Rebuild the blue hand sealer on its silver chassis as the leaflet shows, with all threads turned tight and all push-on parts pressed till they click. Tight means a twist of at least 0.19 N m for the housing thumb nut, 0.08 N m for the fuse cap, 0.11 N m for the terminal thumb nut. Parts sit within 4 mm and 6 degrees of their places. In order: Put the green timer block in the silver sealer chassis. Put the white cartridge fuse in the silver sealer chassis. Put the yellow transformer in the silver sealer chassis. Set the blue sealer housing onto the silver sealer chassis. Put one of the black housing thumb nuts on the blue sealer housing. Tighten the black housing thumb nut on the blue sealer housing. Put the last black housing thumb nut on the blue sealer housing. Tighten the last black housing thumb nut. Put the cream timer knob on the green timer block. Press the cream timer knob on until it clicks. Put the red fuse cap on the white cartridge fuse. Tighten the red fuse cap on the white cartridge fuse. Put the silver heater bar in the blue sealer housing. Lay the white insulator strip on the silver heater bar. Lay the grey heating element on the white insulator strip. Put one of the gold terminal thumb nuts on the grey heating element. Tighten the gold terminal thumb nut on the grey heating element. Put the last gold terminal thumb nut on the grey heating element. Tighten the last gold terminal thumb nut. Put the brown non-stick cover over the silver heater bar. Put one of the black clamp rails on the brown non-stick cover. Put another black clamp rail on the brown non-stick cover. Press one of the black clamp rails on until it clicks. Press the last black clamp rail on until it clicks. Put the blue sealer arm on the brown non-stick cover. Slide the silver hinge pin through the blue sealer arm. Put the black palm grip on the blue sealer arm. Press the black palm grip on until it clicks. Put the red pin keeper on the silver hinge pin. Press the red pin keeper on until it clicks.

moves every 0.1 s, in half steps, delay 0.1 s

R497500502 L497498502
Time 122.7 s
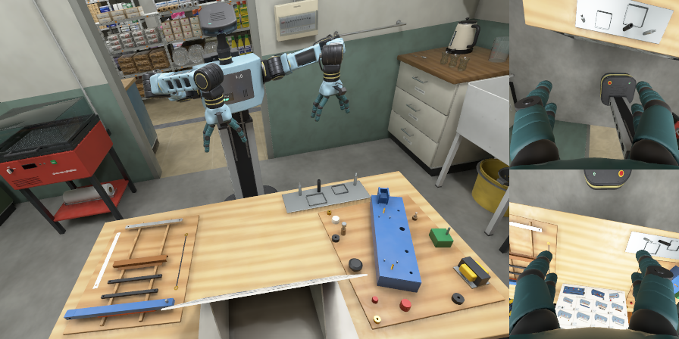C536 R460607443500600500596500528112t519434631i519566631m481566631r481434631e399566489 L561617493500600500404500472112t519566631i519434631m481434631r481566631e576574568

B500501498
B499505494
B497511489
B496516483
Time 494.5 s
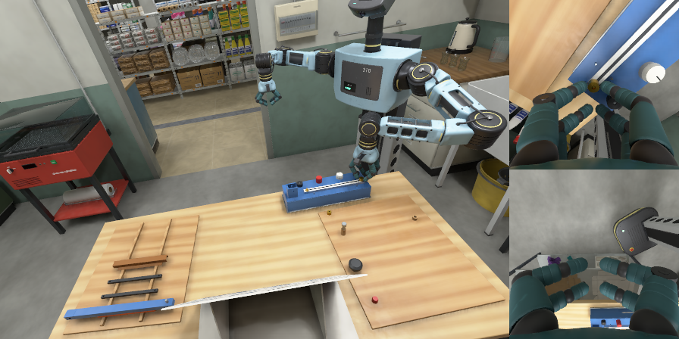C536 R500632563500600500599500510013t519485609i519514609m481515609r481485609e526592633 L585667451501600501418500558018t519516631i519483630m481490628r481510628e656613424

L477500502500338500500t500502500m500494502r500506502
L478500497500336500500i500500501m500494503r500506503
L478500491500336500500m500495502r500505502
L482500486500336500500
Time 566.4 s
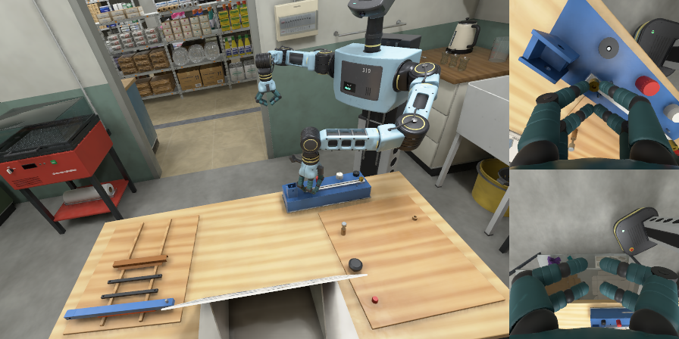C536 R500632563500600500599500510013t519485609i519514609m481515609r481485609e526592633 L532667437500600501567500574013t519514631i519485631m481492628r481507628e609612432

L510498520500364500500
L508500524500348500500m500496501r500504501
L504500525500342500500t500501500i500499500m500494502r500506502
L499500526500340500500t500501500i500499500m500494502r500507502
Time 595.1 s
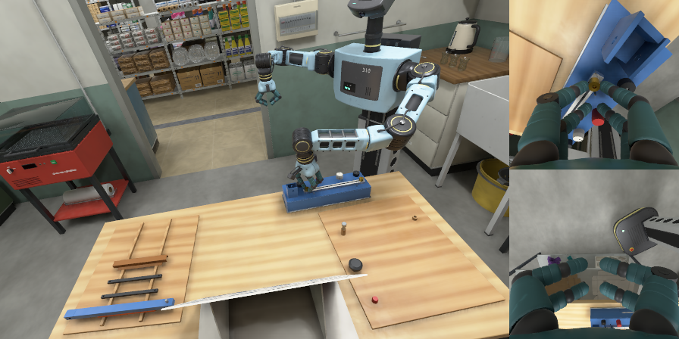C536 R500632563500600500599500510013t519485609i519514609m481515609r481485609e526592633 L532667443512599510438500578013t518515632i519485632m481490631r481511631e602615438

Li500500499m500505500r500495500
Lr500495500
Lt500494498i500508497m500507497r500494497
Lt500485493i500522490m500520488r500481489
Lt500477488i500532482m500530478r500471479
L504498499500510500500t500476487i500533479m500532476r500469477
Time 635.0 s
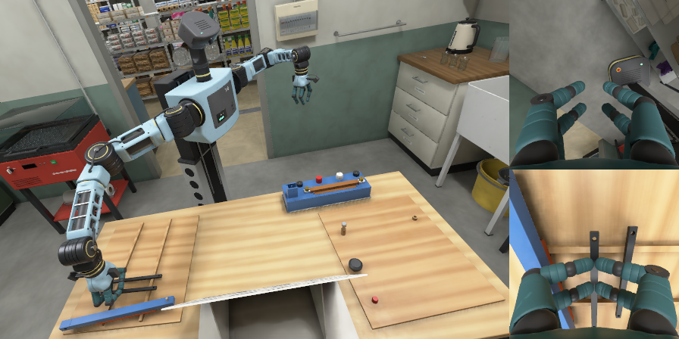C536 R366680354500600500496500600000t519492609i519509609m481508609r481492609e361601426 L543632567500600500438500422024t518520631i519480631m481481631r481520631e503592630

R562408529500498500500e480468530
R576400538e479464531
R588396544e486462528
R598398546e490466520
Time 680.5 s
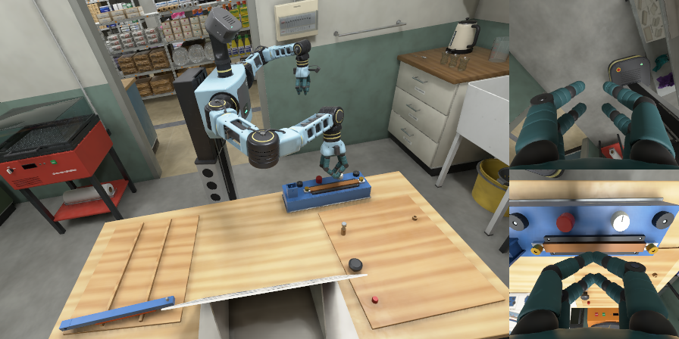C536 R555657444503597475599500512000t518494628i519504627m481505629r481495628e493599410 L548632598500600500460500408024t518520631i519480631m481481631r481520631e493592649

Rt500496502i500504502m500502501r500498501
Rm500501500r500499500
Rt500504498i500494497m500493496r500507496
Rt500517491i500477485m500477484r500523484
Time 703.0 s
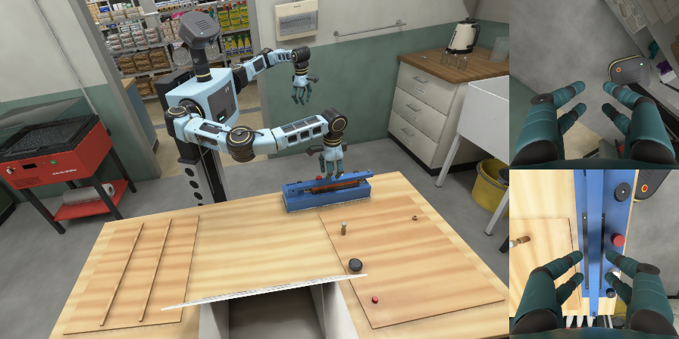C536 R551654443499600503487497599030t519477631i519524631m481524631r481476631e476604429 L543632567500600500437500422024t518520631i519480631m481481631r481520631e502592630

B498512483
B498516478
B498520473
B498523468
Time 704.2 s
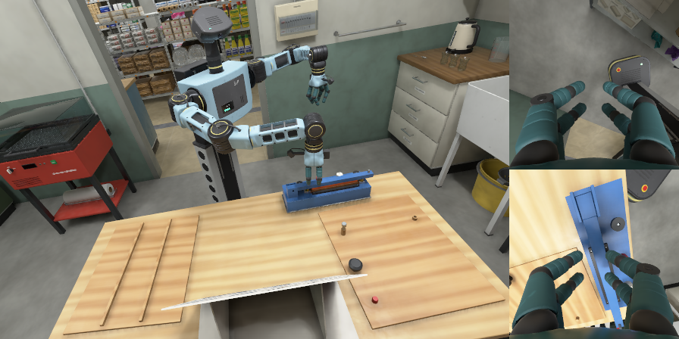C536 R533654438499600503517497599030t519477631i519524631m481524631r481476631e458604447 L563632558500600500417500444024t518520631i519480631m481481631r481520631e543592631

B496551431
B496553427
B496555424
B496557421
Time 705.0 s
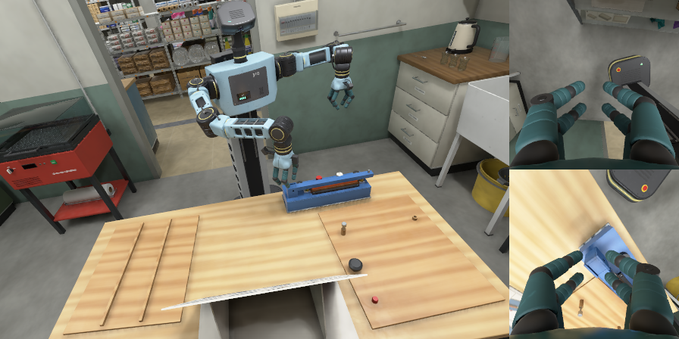C536 R508654440501600503556497583030t519477631i519524631m481524631r481476631e443604480 L584632538500600500401500484024t518520631i519480631m481481631r481520631e597592612

B496565411
B496566410
B496566409
B496566408
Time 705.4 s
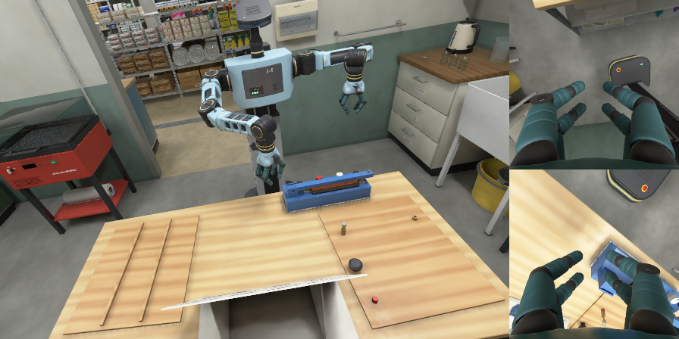C536 R494654447502600503575497566030t519477631i519524631m481524631r481476631e441604502 L593632521500600500400500509024t518520631i519480631m481481631r481520631e624592590

B496567408
B496567408
B496567409
B496566409
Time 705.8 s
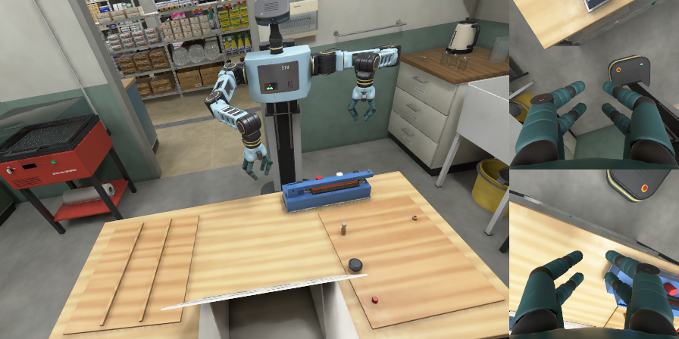C536 R482654457502600502590497544030t519477631i519524631m481524631r481476631e445604523 L597632503500600500406500535024t518520631i519480631m481481631r481520631e644592561

B496566410
B496565410
B496564412
B496562414
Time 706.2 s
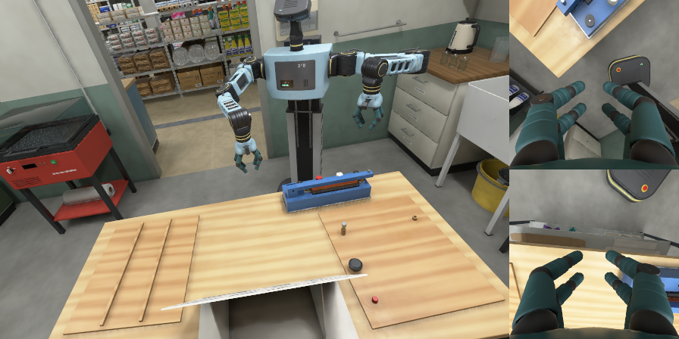C536 R473654469503600502598497519030t519477631i519524631m481524631r481476631e455604543 L596632485500600500418500558024t518520631i519480631m481481631r481520631e657592529

B496561416
B496560418
B496558420
B496556423
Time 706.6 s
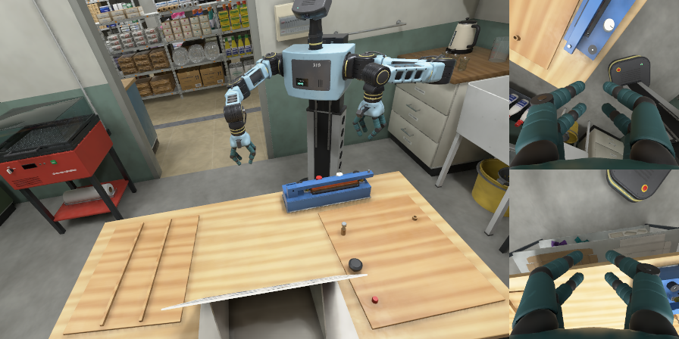C536 R468654483503600501600497495030t519477631i519524631m481524631r481476631e468604559 L591632468500600500435500576024t518520631i519480631m481481631r481520631e660592496

B496554426
B496552429
B496549432
B496546436
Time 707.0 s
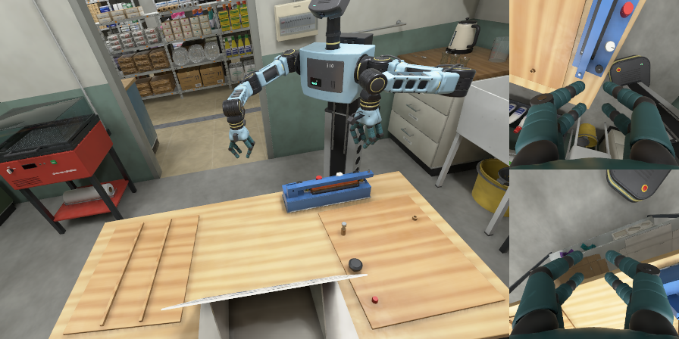C536 R466654495503600500596497474030t519477631i519524631m481524631r481476631e482604570 L583632455500600500453500588024t518520631i519480631m481481631r481520631e657592467

B496543440
B496541444
B496538448
B497534453
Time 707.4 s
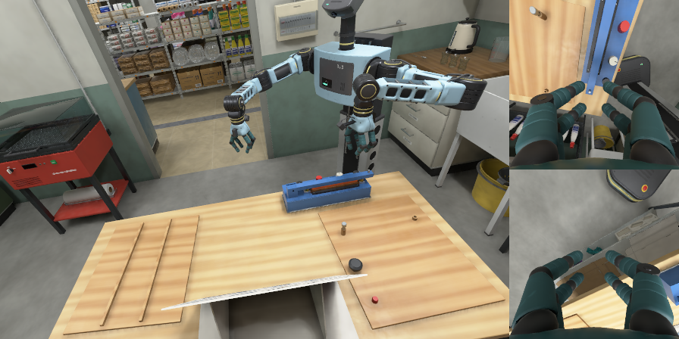C536 R467654506503600500590497457030t519477631i519524631m481524631r481476631e496604577 L575632446500600500469500595024t518520631i519480631m481481631r481520631e650592445

B497531457
B497528462
B497525466
B498521471
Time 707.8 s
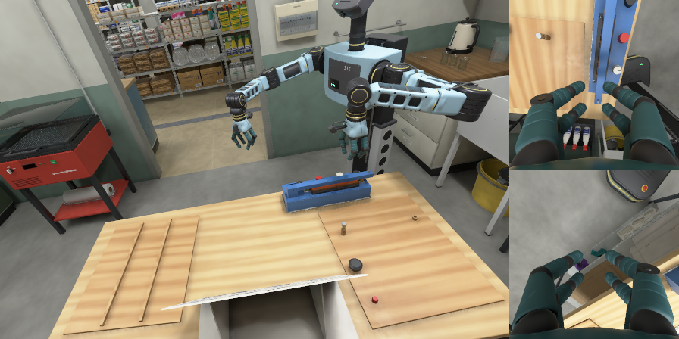C536 R468654513503600499584497446030t519477631i519524631m481524631r481476631e506604580 L568632440500600500481500598024t518520631i519480631m481481631r481520631e642592429

B498517476
B498513482
B498510487
B499506491
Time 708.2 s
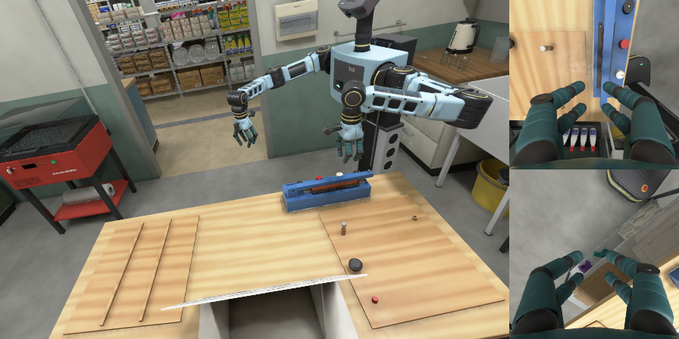C536 R469654517503600499580497440030t519477631i519524631m481524631r481476631e512604581 L564632437500600500488500599024t518520631i519480631m481481631r481520631e637592421

hold
hold
hold
R504492509 L504498499499494498500t500501500i500499500m500498500r500501500
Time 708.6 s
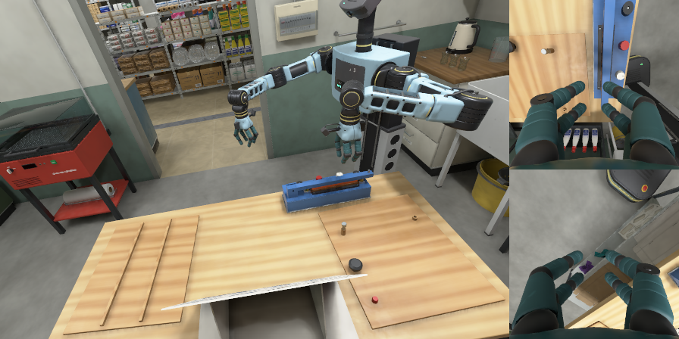C536 R470654518503600499579497439030t519477631i519524631m481524631r481476631e513604581 L563632436500600500490500599024t518520631i519480631m481481631r481520631e636592420

R510482517500498500500 L508496494500488497500
R517466532500494500500 L510494487501476492500
R521450547500490500500 L514490482503466488500
R528432567500488500500 L518488474505452484500
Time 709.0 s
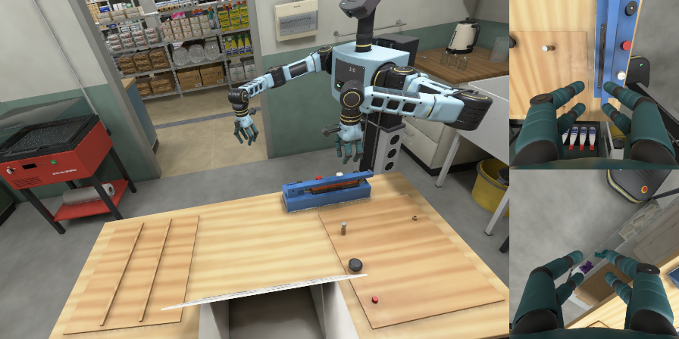C536 R471652520503600499580497440030t519477631i519524631m481524631r481476631e513603584 L563632435502600501484500599025t518520631i519479631m481479631r481520631e636592420

R533418580500486500500 L525484466507440480500
R540408593500484500500e494468595 L527484460509432478500
R544406602501482502500e500452603 L528482454510426477500
R549418611502480499500e507444612 L525484451513424478500
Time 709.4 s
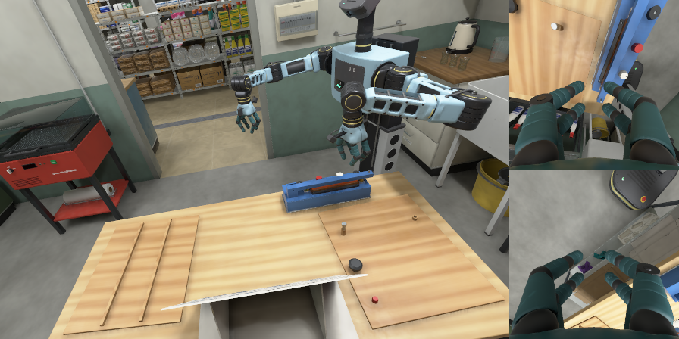C536 R475641531502600499584498446030t519477631i519523631m481524631r481476631e511601597 L567630430510599506457499590026t518521631i519479631m481479631r481520631e636592420

R551432617502478499500e521444617 L523486450516424478500e494500499
R554452625503476498500e532454621 L519490448519424478500
R556468631503476498500 L513492448520424483500
R560484635502474499500 L507494447521422484500
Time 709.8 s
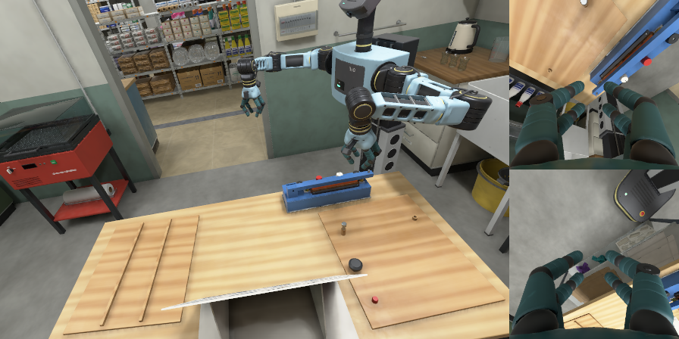C536 R482629548500600499589499455030t519477631i519523631m481524631r481476631e513593616 L570628423517596521424499565026t518521631i519479631m481479631r481520631e636592420

R561496637502474499500 L503496445523422488500
R560504635502474499500 L499500446524422489500
R556508631502476499500 L495506446525424494500
R553512623503478498500 L489520448525426496500
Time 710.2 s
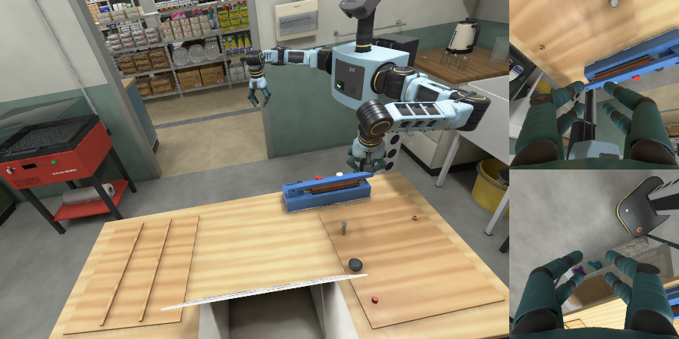C536 R491628568500600499595500468030t519477631i519523631m481524631r481476631e523592636 L571627414511591539404499528026t518521631i519479631m481479631r481521631e635592420

R551514614502480499500 L484534452524428499500
R545514599502482499500 L480556457523430500500
R537510582502484499500 L478572461520432503500
R527508562502488499500 L476590465519436506500
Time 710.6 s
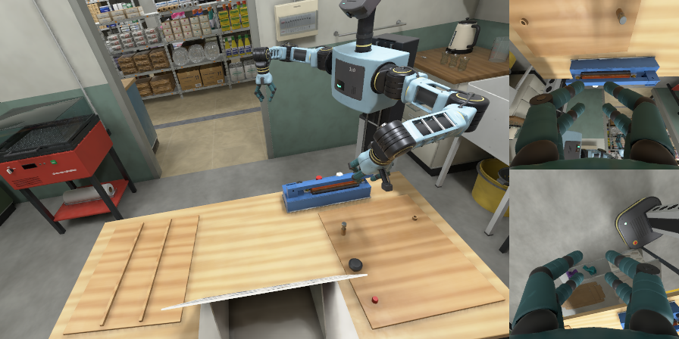C536 R498630586500600500598500479030t519477631i519523631m481524631r481476631e536592651 L568631407494584553401500489026t518521631i519479631m481479631r481521631e635593419

R521506544502492499500 L476600468518438507500
R512504526 L474608472517440510500
L474608475516442511500
L475608476514444512500
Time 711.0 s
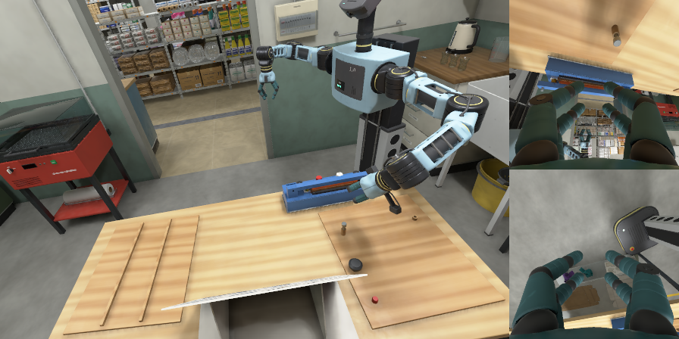C536 R502631594500600500599500484030t519477631i519523631m481524631r481476631e544592656 L563645402474578557410501457026t518521631i519479631m481479631r481521631e636595420

L476604478511446512500
L478592481510452510500
L482578483507458510500
L489560488506468508500
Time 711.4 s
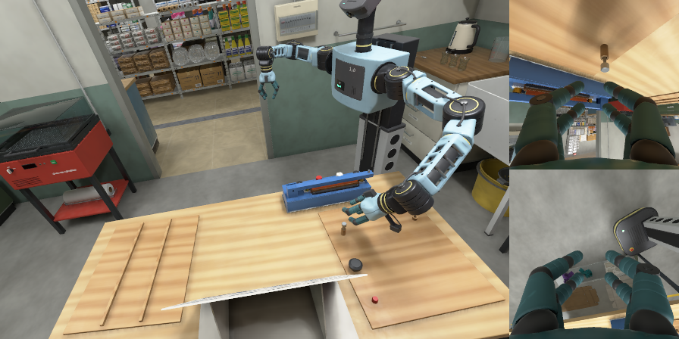C536 R502631595500600500599500484030t519477631i519523631m481524631r481476631e544592656 L559662398454571553426501433026t518521631i519479631m481479631r481521631e636598420

L492542493502476506500
L496524498501486504500
hold
hold
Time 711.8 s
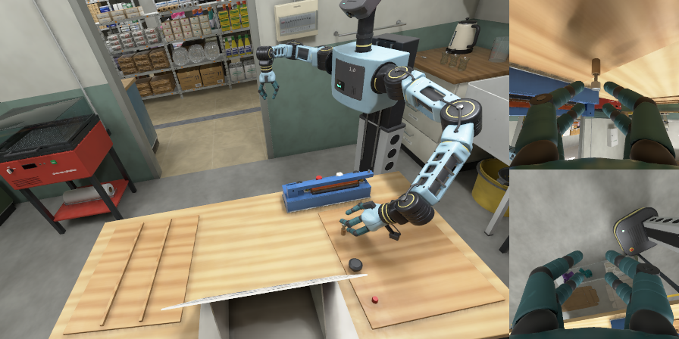C536 R502631595500600500599500484030t519477631i519523631m481524631r481476631e544592656 L557670396444568547436501423026t518521631i519479631m481479631r481521631e636599420

L501500502
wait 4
L500498503
L498498504
hold
hold
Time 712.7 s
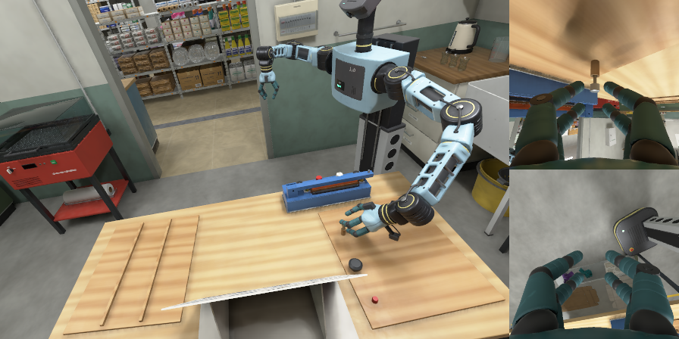C536 R502631595500600500599500484030t519477631i519523631m481524631r481476631e544592656 L556670396443568546437501422026t518521631i519479631m481479631r481521631e636599420

hold
hold
L501502502
L503508500
L503518500
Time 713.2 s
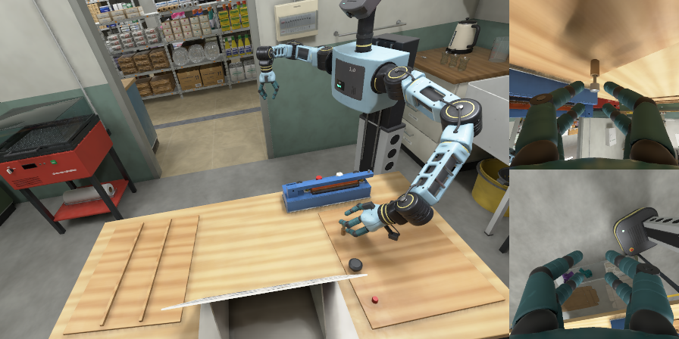C536 R502631595500600500599500484030t519477631i519523631m481524631r481476631e544592656 L556670396443568546437501422026t518521631i519479631m481479631r481521631e636599420

L504526499497500500500
L503532500
L503530500
L501526502
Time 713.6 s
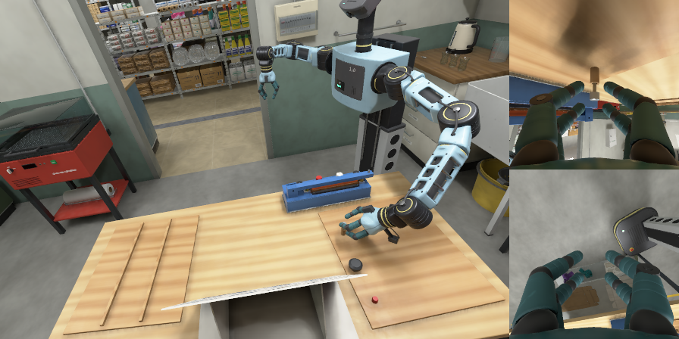C536 R502631595500600500599500484030t519477631i519523631m481524631r481476631e544592656 L556674396443568546437500422026t518521631i519479631m481479631r481521631e635601420

L501518502
hold
hold
hold
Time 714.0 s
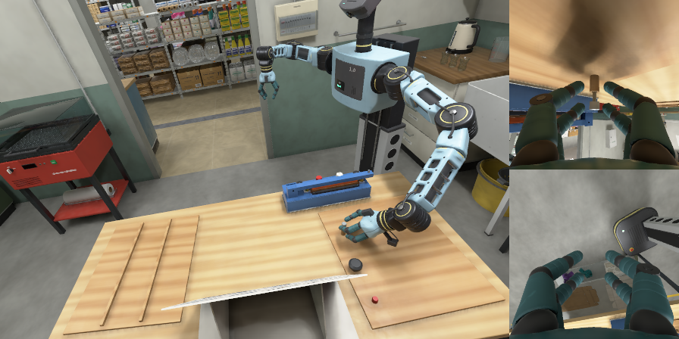C536 R502631595500600500599500484030t519477631i519523631m481524631r481476631e544592656 L556677396443568546437500422026t518521631i519479631m481479631r481521631e633602420

hold
Lt500496500i500504500m500504500r500496500
hold
Lt500496500i500504500m500504500r500496500
Lt500496500i500504500m500504500r500496500
Lt500496500i500504500m500504500r500496500
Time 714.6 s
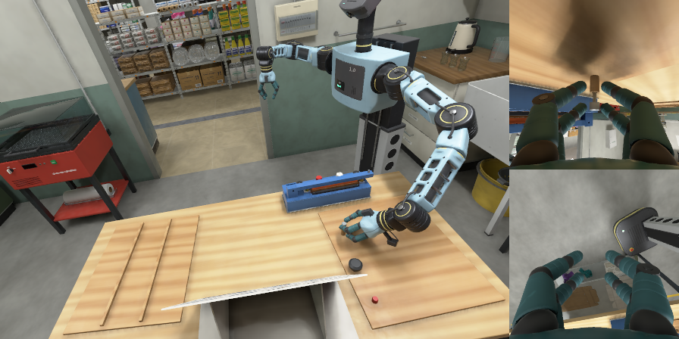C536 R502631595500600500599500484030t519477631i519523631m481524631r481476631e544592656 L556677396443569546437500422019t518517631i519482631m481482631r481517631e633602420

Lt500496500i500504500m500504500r500496500
Lt500496500i500504500m500504500r500496500
Lt500496500i500504500m500499500r500501500
Lt500496500i500504500m500499500
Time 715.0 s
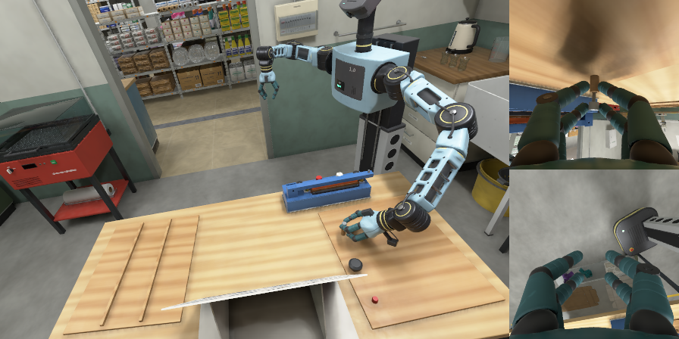C536 R502631595500600500599500484030t519477631i519523631m481524631r481476631e544592656 L556677396443569546437500422009t518512631i519487631m481485631r481514631e633602420

Lt500496501i500504501
Lt500496500i500504500
Lt500496500i500505500
L501494502t500498499i500503499m500504499r500497499
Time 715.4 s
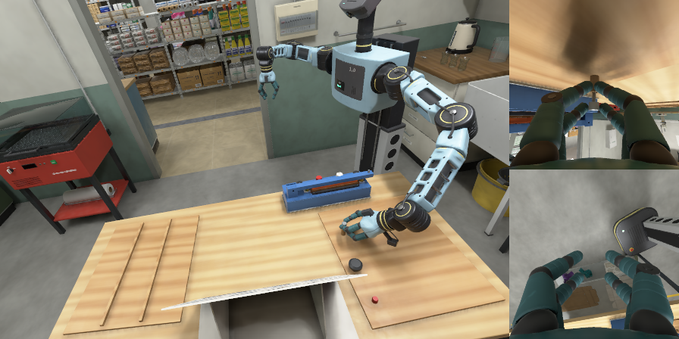C536 R502631595500600500599500484030t519477631i519523631m481524631r481476631e544592656 L556677396443569546437500422000t518507631i519492631m481484631r481516631e633602420

L501488502t500494497i500510495m500512496r500489496
L501478502t500498500i500504500m500505500r500496500
L503468500t500497499i500505498m500504499r500496499
L503454500i500505498m500504498
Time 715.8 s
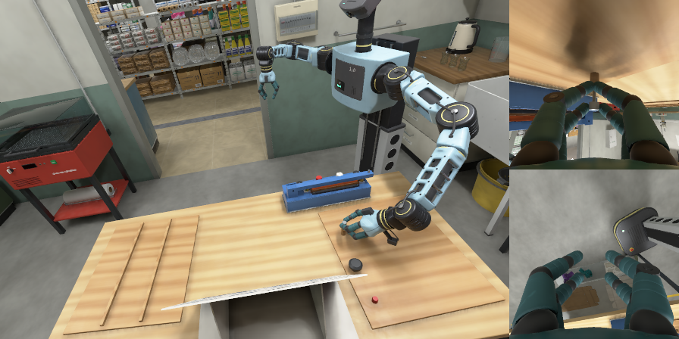C536 R502631595500600500599500484030t519477631i519523631m481524631r481476631e544592656 L556676396443569546437500422000t518506631i519493632m481486631r481514631e634601420

L503442500
L501428502
L500418503
L496408508498502497500t500498499
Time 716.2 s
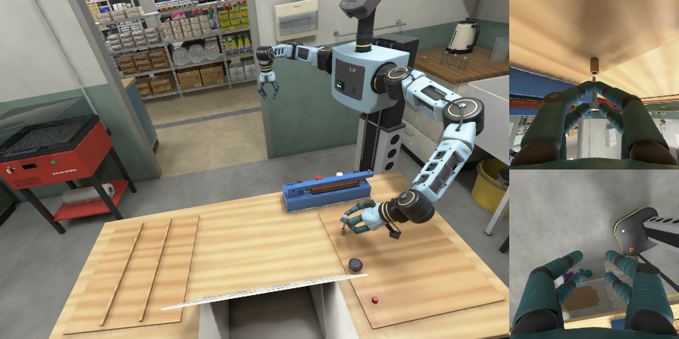C536 R502631595500600500599500484030t519477631i519523631m481524631r481476631e544592656 L557667395443569545437500422000t518506631i519493631m481486631r481514631e637599420

L492404513495504494500
L482410529489510486500i500504498
L470420543482516479500
L456440561471522469500
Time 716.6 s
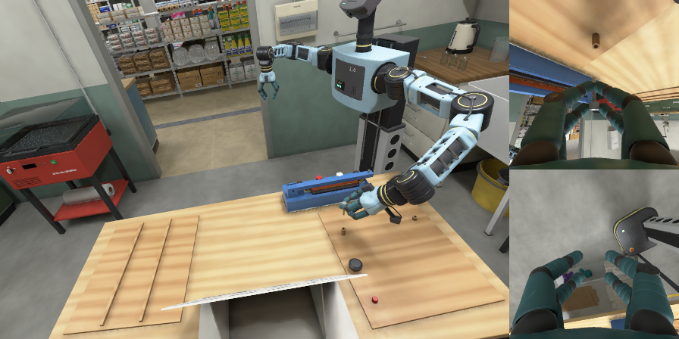C536 R502631595500600500599500484030t519477631i519523631m481524631r481476631e544592656 L555653398448573544435500424000t518506631i519493631m481486631r481514631e641595421

L444458575461528462500
Re500502500 L434474588453532458500e426498485
L430484596446534455500
L428490600442534456500
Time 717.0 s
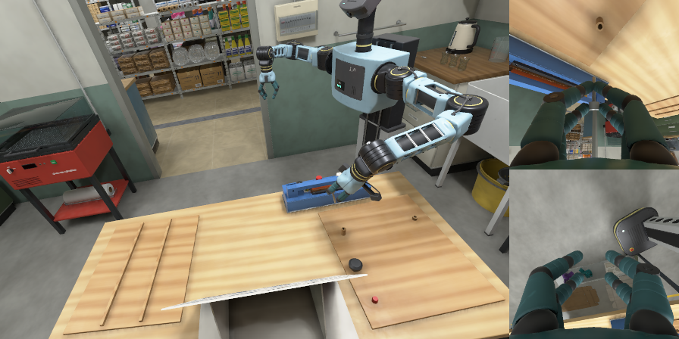C536 R502631595500600500599500484030t519477631i519523631m481524631r481476631e544592656 L547647409470589535425500434000t518506631i519493631m481486631r481514631e636595420

L427494603439536459500
L426494604435536461500
Re500500497 L425496607433536465500e346486521
L425496607431536469500
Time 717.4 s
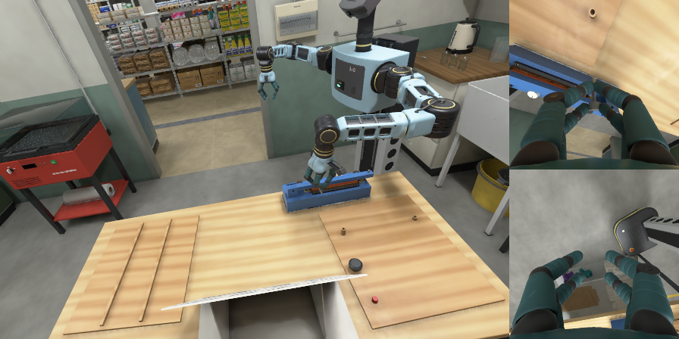C536 R502631595500600501599500484030t519477631i519523631m481524631r481476631e544593656 L536647424497600507413500450000t518506631i519493631m481486631r481514631e617594418

L428498607431536472500t500498499
L430498606431536475500
L431502607430536477500e345474590
Re500498500 L436510601434534482500e358468604
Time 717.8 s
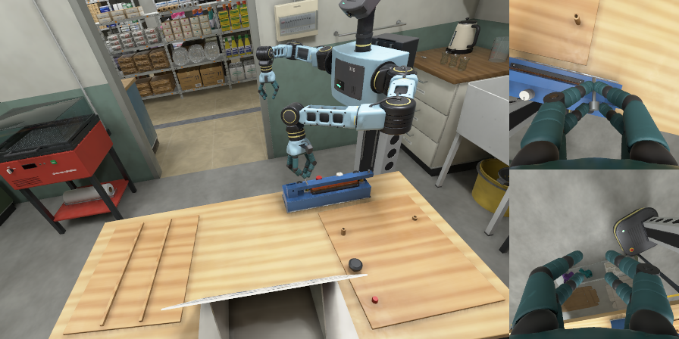C536 R502631595500600501599500484030t519477631i519523631m481524631r481476631e544592656 L524647439510595470405500468000t518506631i519493631m481486631r481514631e592592425

L443520591439532486500e375464610
L456534571448526491500e400474603
L467548553461520495500i500503498e425486589
L480556533473514498500
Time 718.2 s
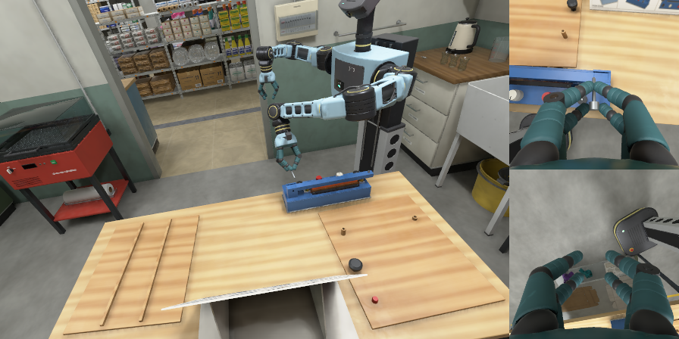C536 R502631595500600500599500484030t519477631i519523631m481524631r481476631e545592656 L515650453511579440401501483000t518506631i519493631m481486631r481514631e571587441

L489558518
L496550508
L500540503t500499499
L503524500
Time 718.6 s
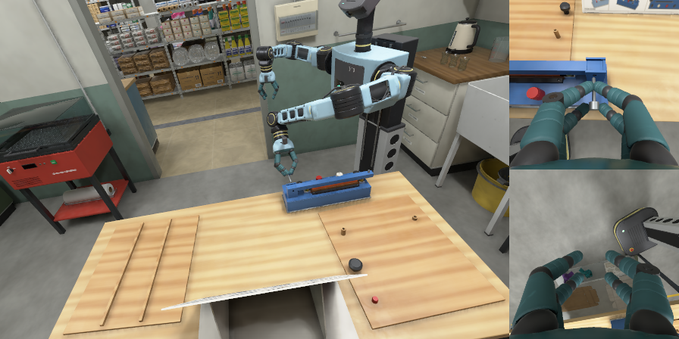C536 R502631595500600500599500484030t519477631i519523631m481524631r481476631e544592656 L512659456509573432401500488000t518506631i519493631m481486631r481514631e564589449

hold
R503498500
hold
Lt500498499
hold
